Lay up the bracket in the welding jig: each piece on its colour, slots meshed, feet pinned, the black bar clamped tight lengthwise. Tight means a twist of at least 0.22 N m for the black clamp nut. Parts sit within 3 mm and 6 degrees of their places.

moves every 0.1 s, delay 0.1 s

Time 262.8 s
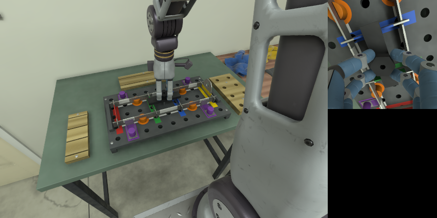C548 R497600357500600499505499400021t519482647i518519647m482518647r482482647e523474292

Rt500506498i500494498m500494498r500506498
Rt500510496i500487495m500487495r500512495
Rt500512495i500483493m500484493r500516493
Rt500507497i500489496m500490496r500509496
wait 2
Rm500491497
hold
R500500500500512500500
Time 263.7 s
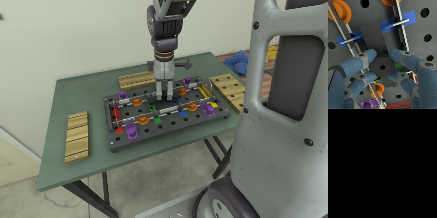C548 R497600357500600499504499400017t519484646i518517646m482515646r482485646e523474293

R500500500500534500500
R500500500500550500500
R500499500500555500500
R500499500500555500500
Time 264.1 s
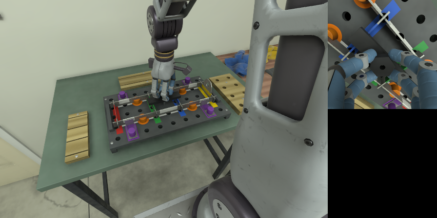C548 R497600357500600500454500411017t519484646i518517646m482515646r482485646e523474292

R500500500500555500500t499508497i500488495m500489495r500511496
R500500500500556501500t499507497i500489496m500490496r500509496
R500499499500556501500t499508497i500488496m500489496r500511496
R500499499500556500500t499510496i500487495m500488495r500513495
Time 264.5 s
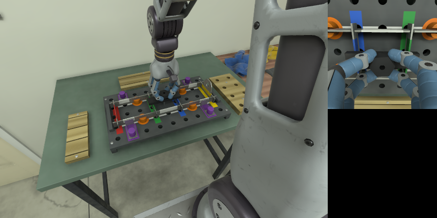C548 R497600357500600500404500473017t519484646i518517646m482515646r482485646e523474292

R500499500499555500500i500486495m500487495r500514495
R499499500500555501500
R499499500500556501500
R499499500500556500500i500488496m500489496r500512496
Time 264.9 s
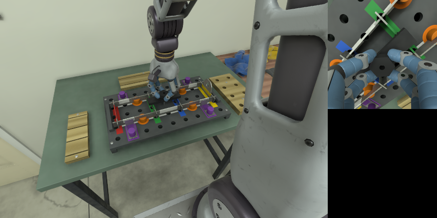C548 R497600357500600500414500552016t519484646i518516646m482514646r482485646e523474292

R499499500500556500500t500511496i500487495m500487495r500514495
R499499500500556501500
R499499500500556501500
R499499500500556501500
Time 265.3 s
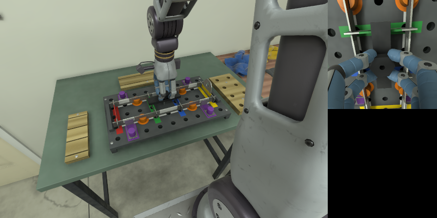C548 R497600357500600500480500598016t519484646i518516646m482514646r482485646e523474292

R499499500500555500500
R499499500500555500500
R499499500500556500500
R499499501501556501500
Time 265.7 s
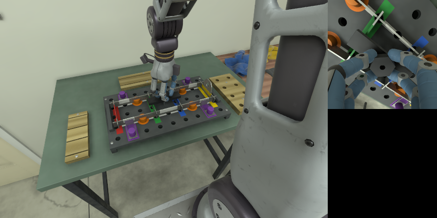C548 R497600357501600500557500582016t519485646i518516646m482515646r482485646e523474292

R499499501501556501500
R499499501500556500500
R499499501500555500500i500486494
R499499501500555500500
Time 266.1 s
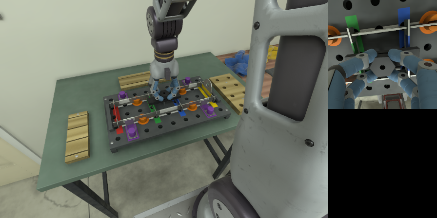C548 R497601357501600500599499514016t519485646i518517646m482515646r482485646e523474292

R499499501500556500500
R500499501500556500500
R500499501501555500500
R500499501501543500500
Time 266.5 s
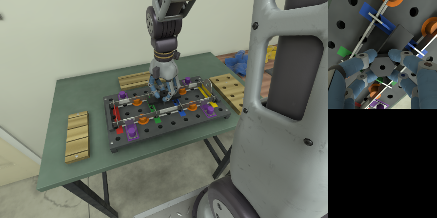C548 R497601357501600499578499437016t519485646i518517646m482515646r482485646e523474293

R500499500500522500500
hold
Rt499508497i501488495m501489495r501510496
Rt499506498i501490496m501491496r501508497
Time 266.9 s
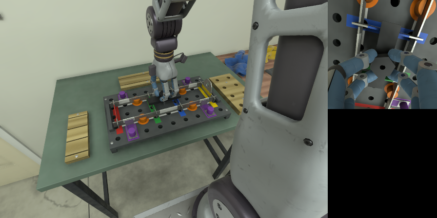C548 R497601357501600499556499417016t519485646i518517646m482515646r482485646e523474293

Ri501490496r501508497
Ri501490496m501491497r501508497
R500498500i501490496m501491497r501508497
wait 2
Rt499505498i501492497m501493497r501506497
Rt500502499i500497499m500498499r500502499
Rt500499500i500501500m500501500r500499500
R500498500
R500498500t500499500i500501500m500501500r500499500
Rt500499500m500501500r500499500
Rt500497500i500503500m500503500r500497500
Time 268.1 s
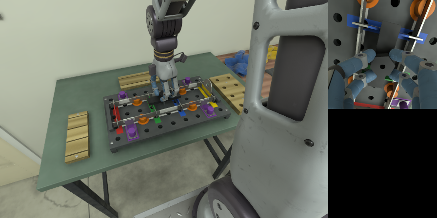C548 R497600357501600500556499417021t519482647i518519646m482517646r482483646e523474292

Rt500493500i500507500m500508500r500493500
Rt500492500i500509500m500509500r500492500
Ri500505500m500506500
hold
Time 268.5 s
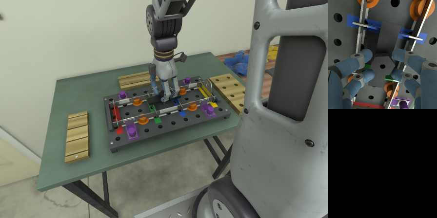C548 R497600357501600500556499417033t519476647i518525646m482524646r482477646e523474292

hold
hold
hold
R500500500500496500500
R500500500500477500500
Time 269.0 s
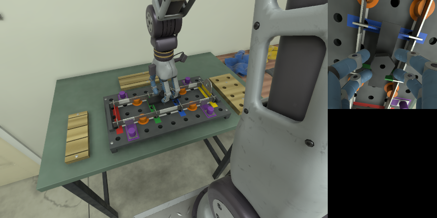C548 R497600357501600500557499418037t519473647i518527647m482526646r482474646e523474292

R500500500500457500500
R500500500500446500500
R500500500500444500500
R500500500500444500500
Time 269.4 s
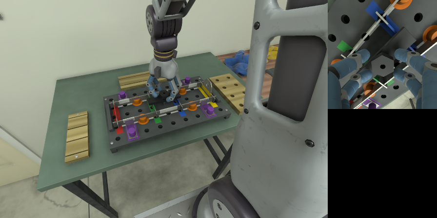C548 R497600357501600500594499467037t519473647i518527647m482526646r482474646e523474292

R500501500500444500500
R500501500500444500500
R500500500500444500500
R500500500500444500500
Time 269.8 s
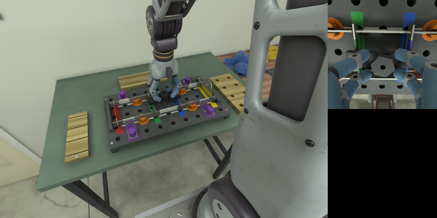C548 R497600357501600500588499547037t519473647i518527647m482526646r482474646e523474292

R500500500500444500500
R500500500500444500500
R500500500500444500500
R500500500500444500500
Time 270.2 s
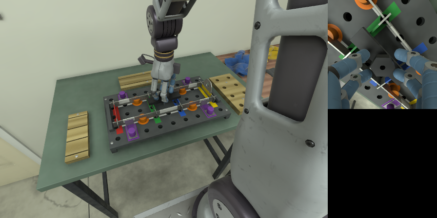C548 R497600357500600500525500597037t519473647i518527647m482526646r482474646e523474292

R500500500500444500500
R500500500500443500500
R500500500500443500500
R500500500501444500500
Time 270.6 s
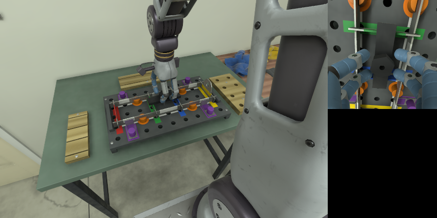C548 R497600357500600500445500584037t519473647i518527647m482526646r482474646e523474292

R500500500501444500500
R500500500500444499500
R500500501500444499500
R500500500500444500500
